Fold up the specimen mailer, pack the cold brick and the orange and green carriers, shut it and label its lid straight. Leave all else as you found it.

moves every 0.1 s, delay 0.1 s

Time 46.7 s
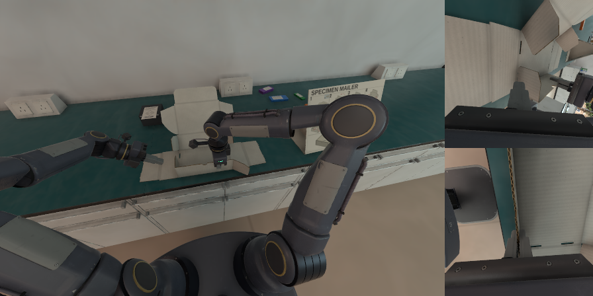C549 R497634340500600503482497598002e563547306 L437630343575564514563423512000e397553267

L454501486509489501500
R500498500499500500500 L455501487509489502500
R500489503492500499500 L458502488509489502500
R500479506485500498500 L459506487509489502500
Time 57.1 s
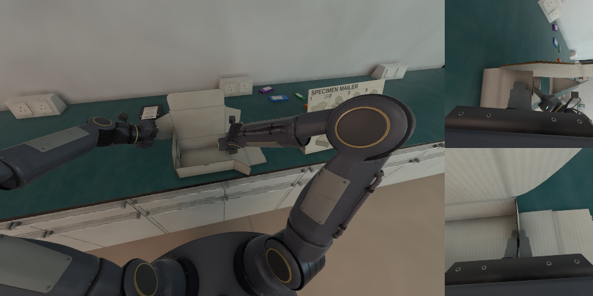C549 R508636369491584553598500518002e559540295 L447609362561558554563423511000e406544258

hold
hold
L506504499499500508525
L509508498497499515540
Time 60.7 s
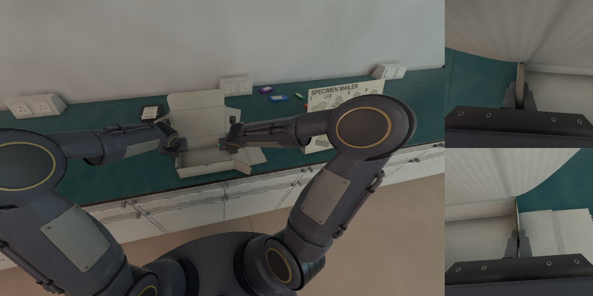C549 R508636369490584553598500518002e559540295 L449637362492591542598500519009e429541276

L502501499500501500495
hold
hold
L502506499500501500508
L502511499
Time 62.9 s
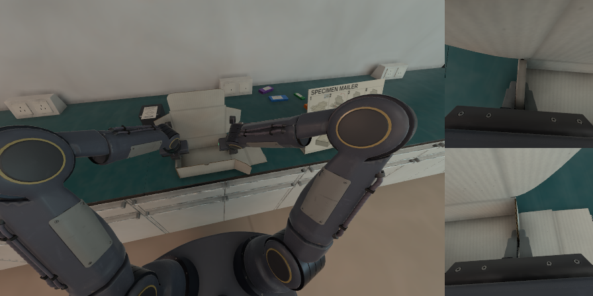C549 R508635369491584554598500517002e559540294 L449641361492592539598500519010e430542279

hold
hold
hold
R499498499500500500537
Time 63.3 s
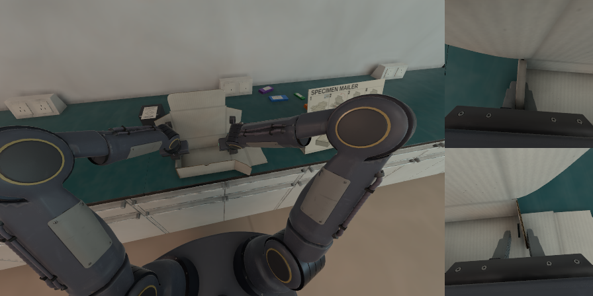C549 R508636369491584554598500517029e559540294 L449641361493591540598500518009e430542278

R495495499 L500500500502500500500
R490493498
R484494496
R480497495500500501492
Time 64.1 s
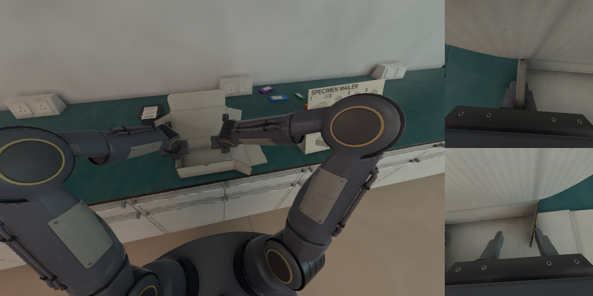C549 R498633368485585550598507518058e557540296 L449641361493591540598500518009e430542278

R488496501496499513500
R487496504496499517500
R488497508497500518500
R490497510497500517500
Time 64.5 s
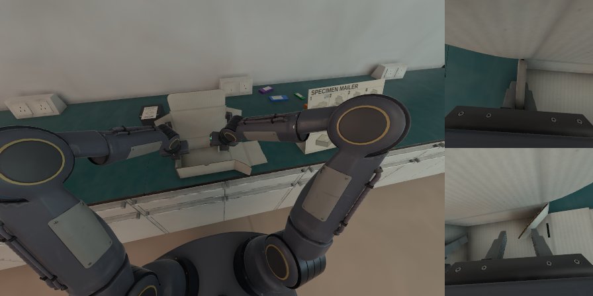C549 R493631369466583544594529517046e562542297 L449641361493591540598500518009e430542278

R492497509498500514500
R495497507498500511497
R497498504499500506497
R499499501500500502497
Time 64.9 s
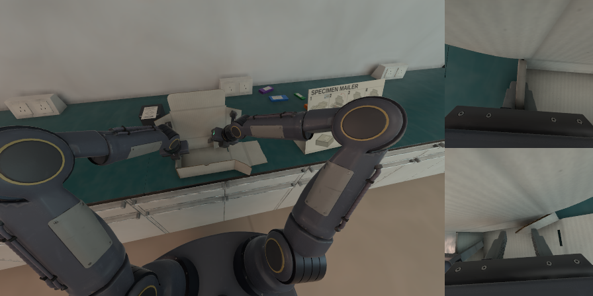C549 R491630373452577542587546515046e568546302 L449641361493591540598500518009e430542278

hold
R500500499
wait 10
R499499499
hold
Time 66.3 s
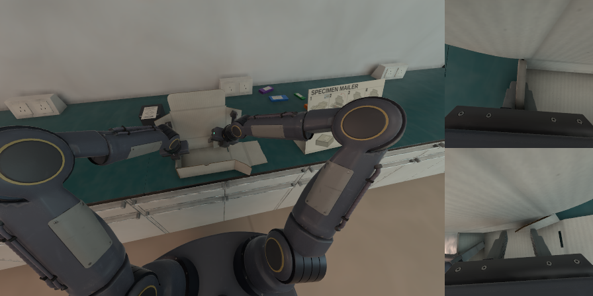C549 R490630373451577542587547516043e569546302 L449641361493591540598500518009e430542278

hold
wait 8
R502500498
R511500491
R521499485
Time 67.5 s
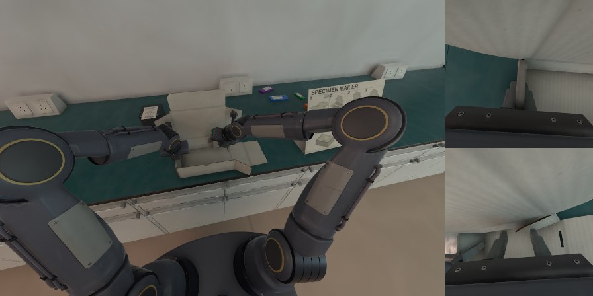C549 R490631373451577542587547516043e569546302 L449641361493591540598500518009e430542278

R528498487500500502500
R530499491499499504460
R525500486497498506460
R519501476495497507460
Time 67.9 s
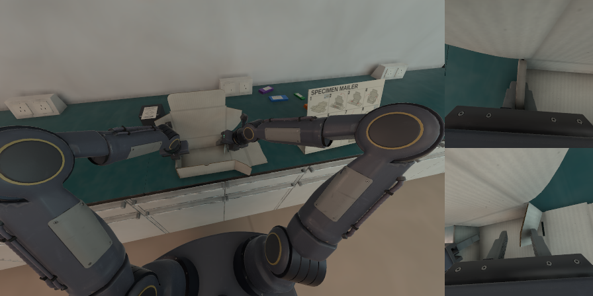C549 R501630368449575541585549516043e578546295 L449641361493591540598500518009e430542278

R516501471494497507500e529509483
R518501474493497507500
R530502490493495505500
R542502505492494504500
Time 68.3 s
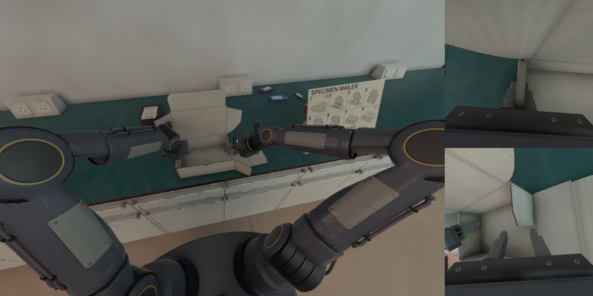C549 R510631358440573533579559515043e590549287 L449641361493591540598500518009e430542278

R548502506492493504500
R547503498492493504462
R538502480492494503500e518511484
R528501463492494503500
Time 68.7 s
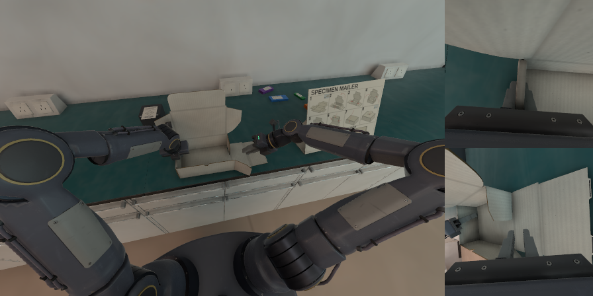C549 R529632358432571518574566515009e602558284 L449641361493591540598500518009e429542278

R515500452492493503500
R503500449492493503500 L499500500
R491501450492493503500
R480501456491493503500
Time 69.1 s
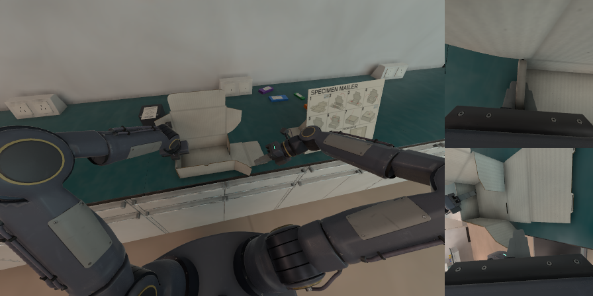C549 R536632340428569504569571514000e604556273 L449641361493591540598500518009e429542278

R468501478491493503500
R463502499492494503500
R474502505495496502500
hold
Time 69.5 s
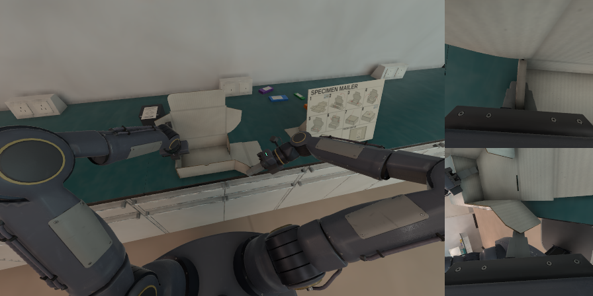C549 R524633330425565488564576512000e604558278 L449641361493591540598500518009e429542278

hold
hold
R506499512
R512499525
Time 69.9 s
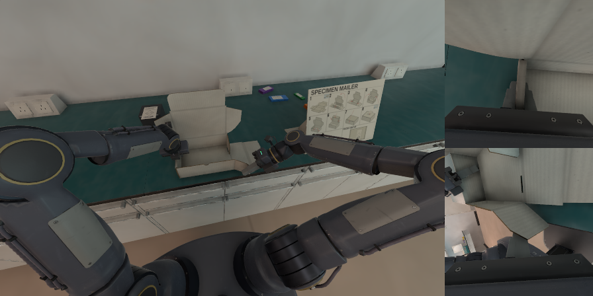C549 R522633331425564486563577511000e604559281 L449641361493591540598500518009e429542278

R511499531
R505499530e505517522
R498499530
R490500528
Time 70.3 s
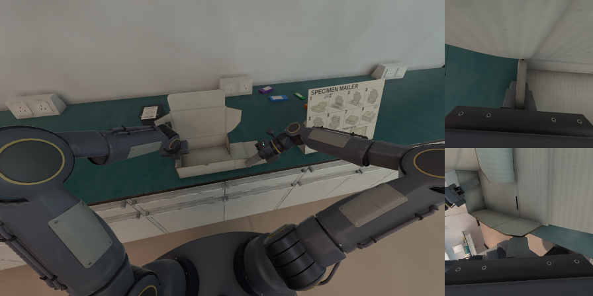C549 R526633343424564486563577511000e606565289 L449641361493591540598500518009e429542278

R482499524
R476499519
R471499512
R468499503
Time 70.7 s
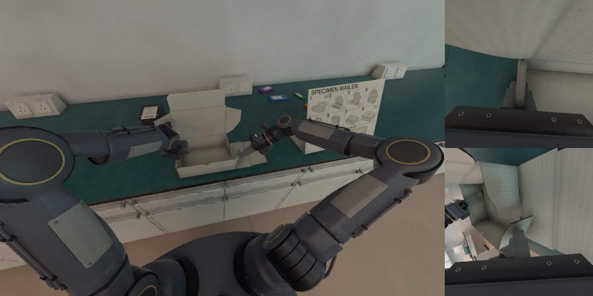C549 R519633354425564486563577511000e604570301 L449641361493591540598500519009e430542278

R470499494
R471499486
R476499479
R482499476
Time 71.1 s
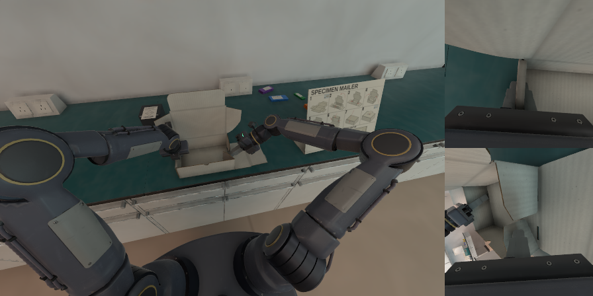C549 R506633353425564486563577511000e599569306 L449641361493591540598500518009e429542278

R489499483
R496499493
hold
hold
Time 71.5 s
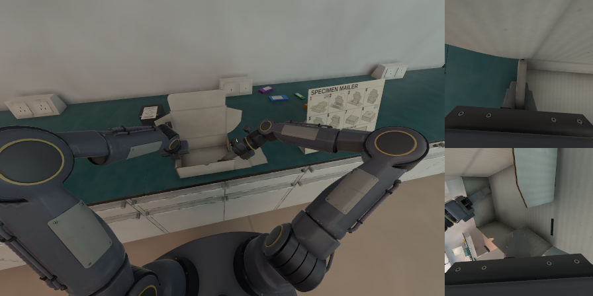C549 R501633346425564486563577511000e598566304 L449641361493591540598500518009e429542278

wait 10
R500499499
hold
hold
R501500501
R509500513
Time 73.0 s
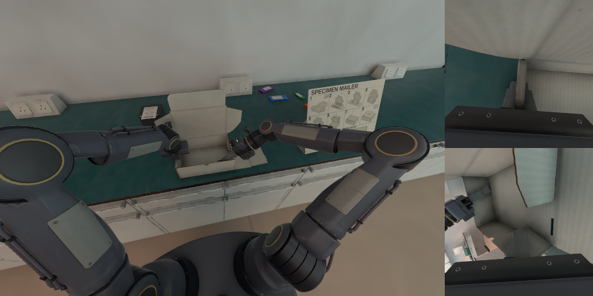C549 R501633346425564486563577511000e598566304 L449641361493591540598500518009e429542278

R519499524e506512507
R529499522
R537499514501500500500
R540495511503503500500
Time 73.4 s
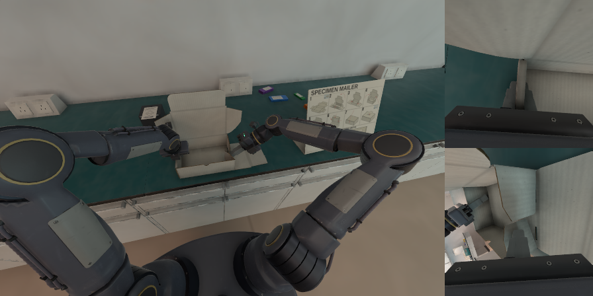C549 R511633355425564486563577512000e600570305 L449641361493591540598500518009e430542278

R540490512506507501500
R538492515507509501500
R538496519507509501500
R536500522507508501500e512509488
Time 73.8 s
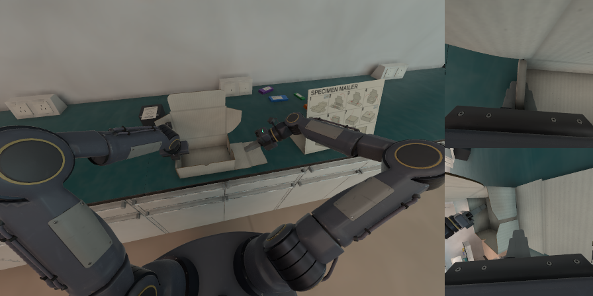C549 R529630362423564500563576511000e606568295 L449641361493591540598500518009e429542278

R534503524507508502500
R534505526508509502500
R534504526508509501500
R534504526507509501500
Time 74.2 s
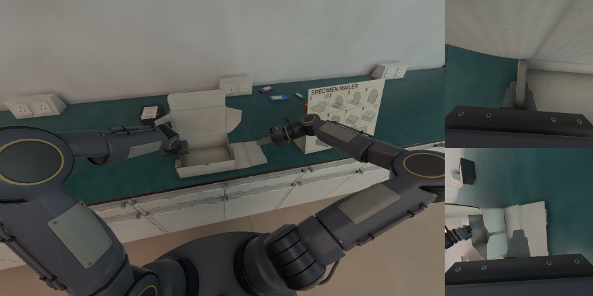C549 R545631373422561517563577512000e611572291 L449641361493591540598500518009e429542278

R531504524506508501500
R520503515504506500500
hold
R499499499501500500500
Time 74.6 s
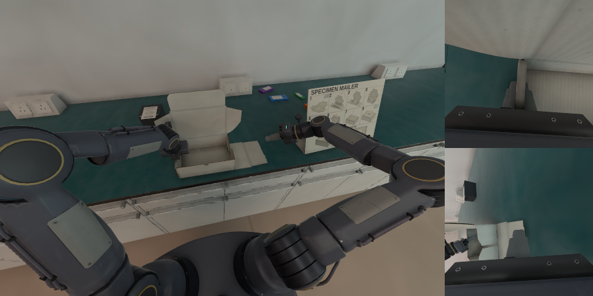C549 R556633381424558529563577511000e614577290 L449641361493591540598500518009e429542278

hold
hold
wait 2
R498498499
hold
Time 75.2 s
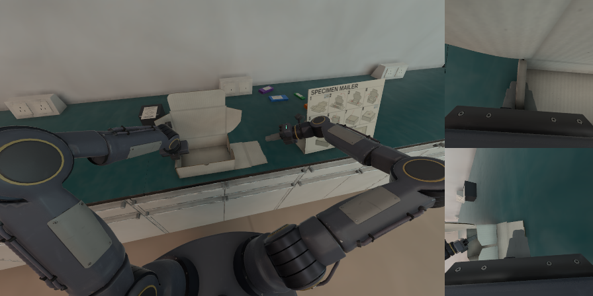C549 R555633381424558529563577512000e614577290 L449641361493591540598500518009e429542278

hold
hold
R500513497 L499500500503500497500
R501525496 L498499500504500493500
R500520497 L498499500504500490500
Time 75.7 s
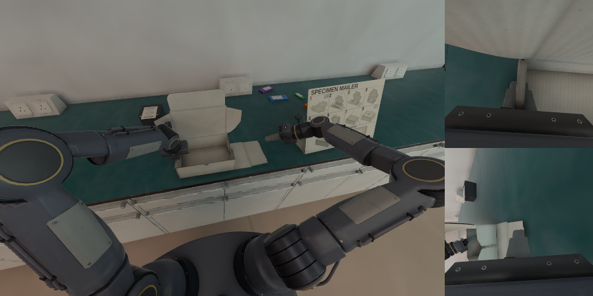C549 R555635381424558529563577512000e614578291 L449641361494591540598498518009e429542278

L498499500504500490500
hold
R498499498
R488499497
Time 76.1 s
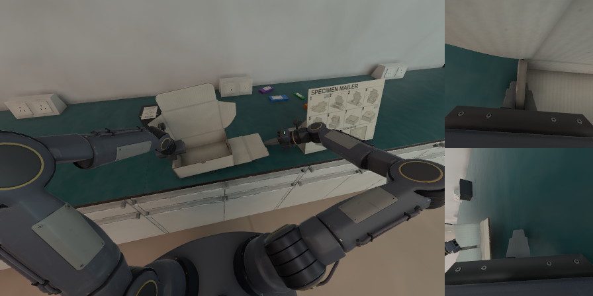C549 R555640380424558529563577512000e616580291 L449641361505590543597486518009e423543276

R477498495 L499500500502500499500
R471498494
R472496494e496495503 L499499500502500500500
R481488495e496493500 L500500500501500504500
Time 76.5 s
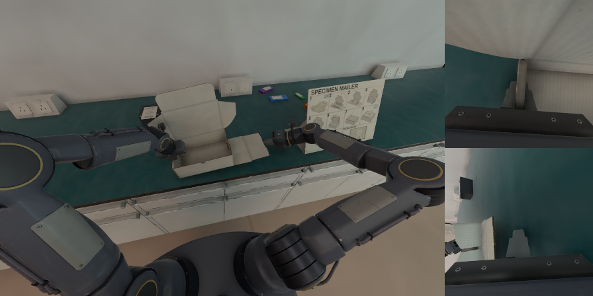C549 R547640379424558529563577512000e614578292 L448641361506590543597486518009e423543276

R490479497 L500500500500500508500
R491471497 L501500500500500509500
R488467497 L501500500500500509500
R482465496500500500500
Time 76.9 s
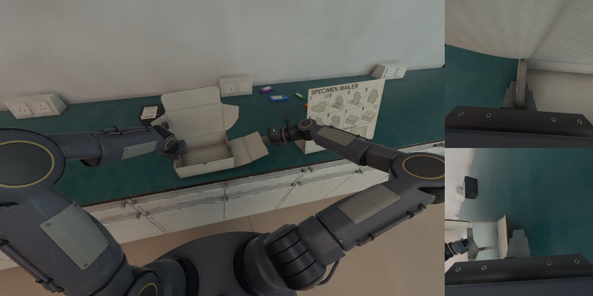C549 R541632378424558529563577512000e611573291 L449641361497591541598495518009e427542277

R477466495
R471468493 L498500500
R468471493
R466477493
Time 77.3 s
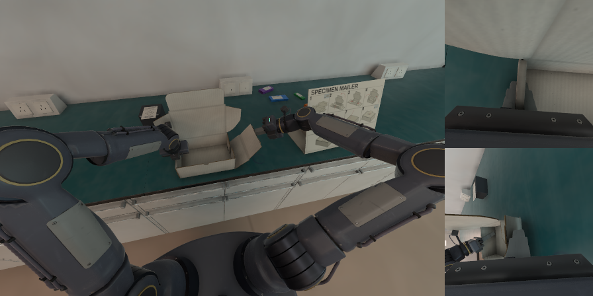C549 R532618376424558529563576512000e605563289 L449641361494591540598499518009e429542278

R463481492
R461486492
R462490492e489493508
R477495494
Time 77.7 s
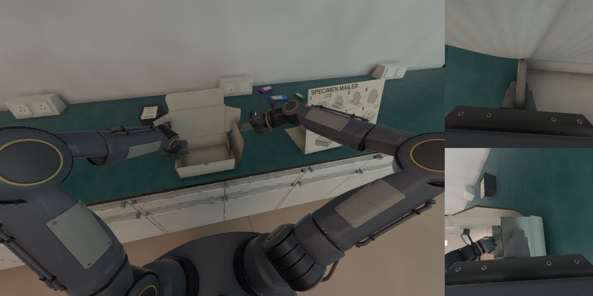C549 R516610373424558529563576512000e598557290 L449641361494591540598499518009e429542278

hold
hold
hold
hold
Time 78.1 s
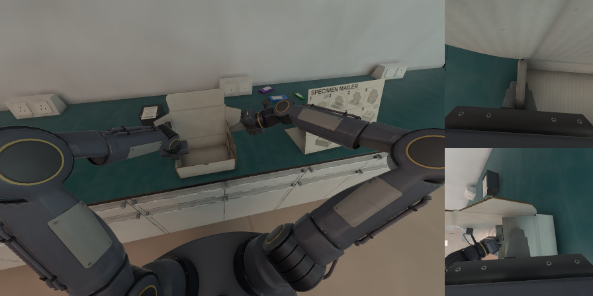C549 R510609372424558529563577512000e597556291 L449641361493591540598499518009e429542278

hold
hold
R500500500
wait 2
L500500500502501501500
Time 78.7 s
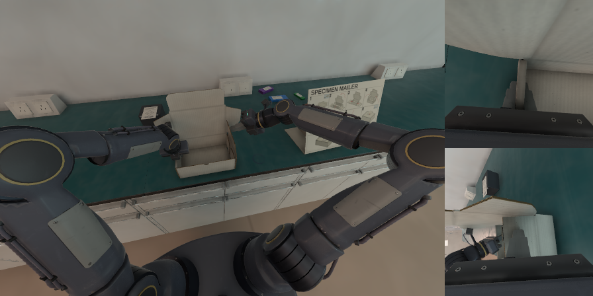C549 R510609372424558529563577512000e597557291 L449641361493591540598499519009e430542278

hold
R497502498501500496525
R494506498502500489500 L499500500
R492507498503499483540
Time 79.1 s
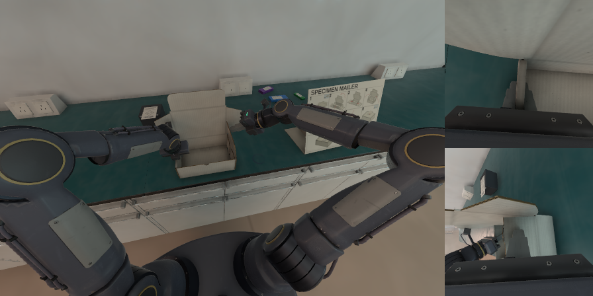C549 R510610372427561529567574512000e596556291 L449641361493591540598500518009e430542278

R494507499504499482540
R496507498504500482540
R497508498503501482536
R497508498503500481539
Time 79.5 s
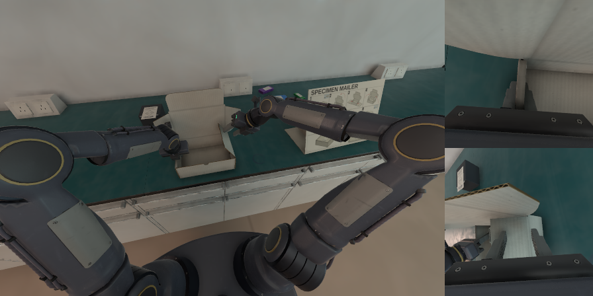C549 R508614372446577533584552516053e585548291 L449641361494591540598499518009e429542278

R499508499504500481500
R500507499504500481520
R500507499504500481500
R500507499504500481500
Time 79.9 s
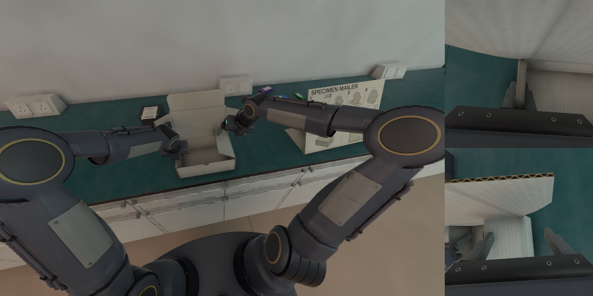C549 R508617372469587537595526518094e577545293 L449641361493591540598500518009e430542278

R500509499504500480500
R500512499503500485490
R499517499501500492500
R499520499500500497471
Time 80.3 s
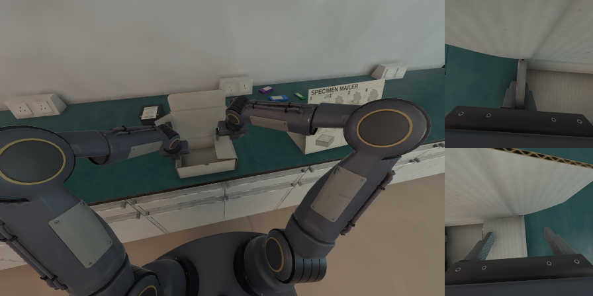C549 R508622372490590542598502519095e570544298 L449641361493591540598500518009e430542278

R500521499e499506511
R501520499500500499463e501506510
R505520499
R506516500500500499485
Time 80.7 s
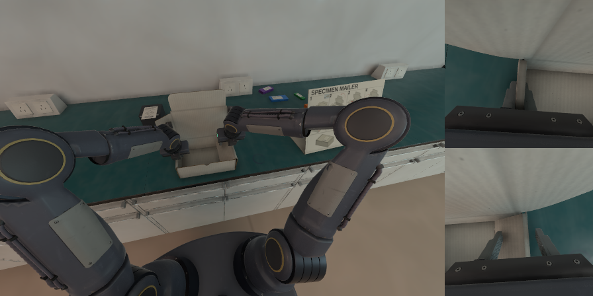C549 R507631372492591542598501519054e569546302 L450641361493591540598500518009e430542278

R504514500
R501512499500500500486
R500510499
R501507499500500499479
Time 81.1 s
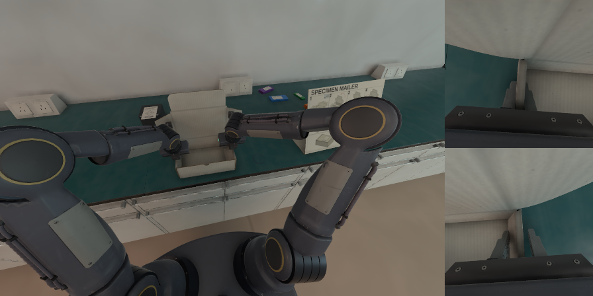C549 R508636372491590542598501519033e568547304 L449641361493591540598500518009e430542278

R502504500
R505503500499501498490
R505503500500500498490
R504503500500500497490
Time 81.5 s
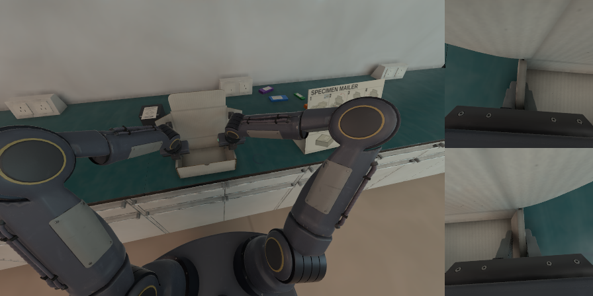C549 R507636372490590541598502519021e568548305 L450641361493591540598500518009e430542278

R504503500500500497490
R504504500500500497490
hold
hold
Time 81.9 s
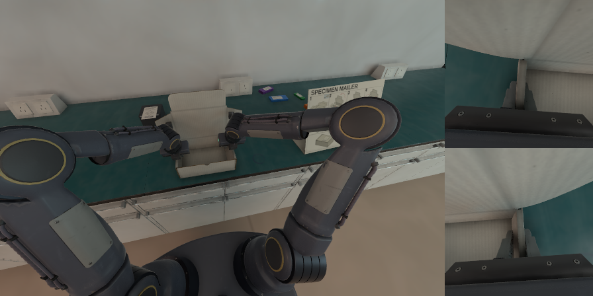C549 R508636372490590541598502519020e568548305 L450641361493591540598500518009e430542278

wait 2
R503500500
R503497500
R503497500
R502497500501500498491
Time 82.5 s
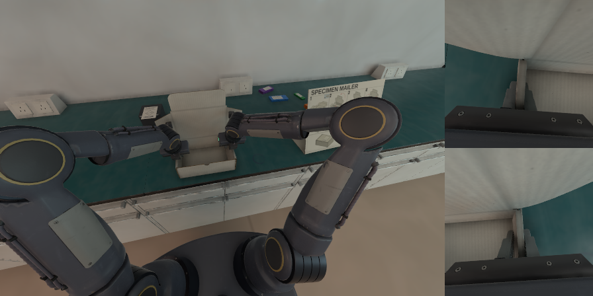C549 R508636372490591541598502519017e568548305 L450641361493591540598499518009e430542278

R502498499501500498491
R502498500501500498492
hold
hold
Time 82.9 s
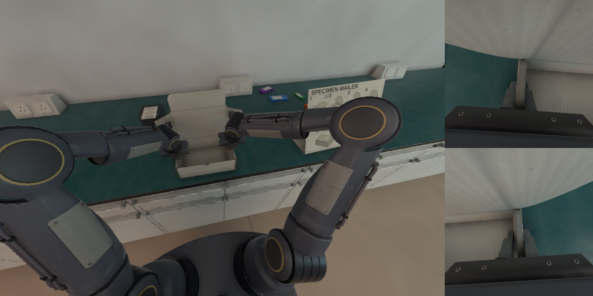C549 R508636372491591541598501518014e568547304 L449641361493591540598499518009e430542278

R501499499501499499493
R500499499501499499494
R500499499500500499494
hold
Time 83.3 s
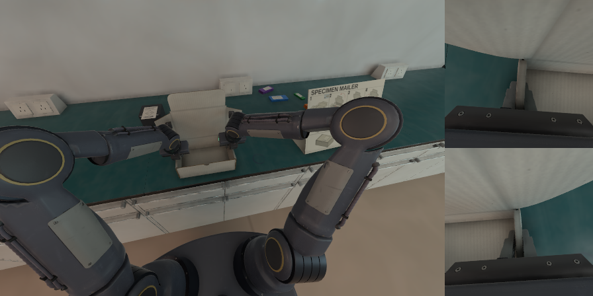C549 R508636372491591541598501519011e568547304 L449641361493591540598500518009e430542278

R499499499500500500495
R499499499500500500495
hold
hold
R500506499500500501508
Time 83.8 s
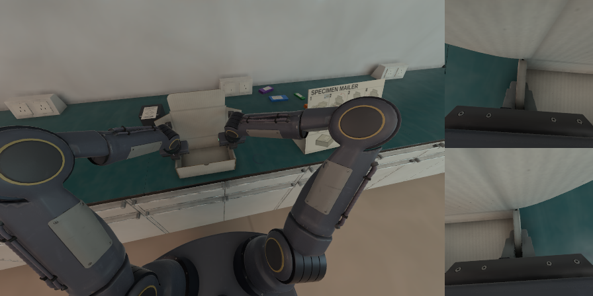C549 R508636372493591542598500519009e568547304 L449641361493591540598500518009e430542278

R500513499
R500518498500500500500
R500524498
R500519499
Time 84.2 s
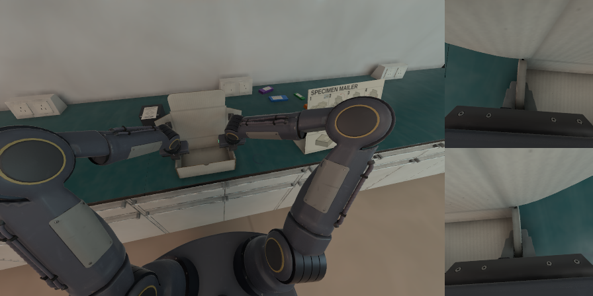C549 R508640372492591542598500519009e567548306 L449641361493591540598500518009e430542278

R500516499
R500518499
R500519499
hold
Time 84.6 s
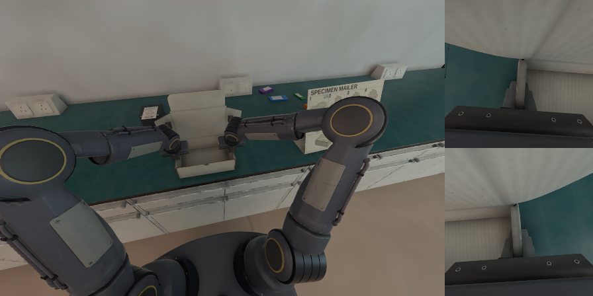C549 R508641372493591540598500518010e567549308 L449641362493591540598500518009e430542279

R500518500
hold
hold
hold
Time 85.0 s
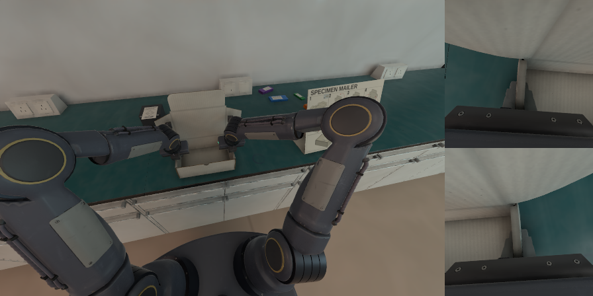C549 R508642372493592539598500518010e567549309 L449641362493591540598500518009e430542279

hold
hold
R500517501503499501520 L500500501502500500521
hold
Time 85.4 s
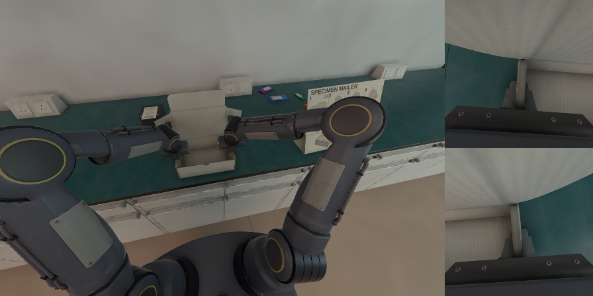C549 R508642372493592539598500518010e567549309 L449641362493591540598500518009e430542279

hold
hold
hold
hold
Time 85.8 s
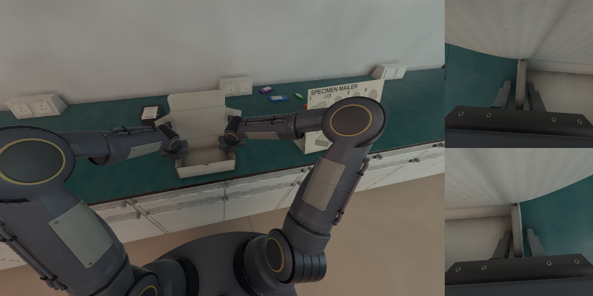C549 R508642372491592538598501520030e567550309 L449641362493591541598500518030e430542279

R502511502 L500503500
R502501502 L500507500
R503488499 L500511500
R503475492 L499516500
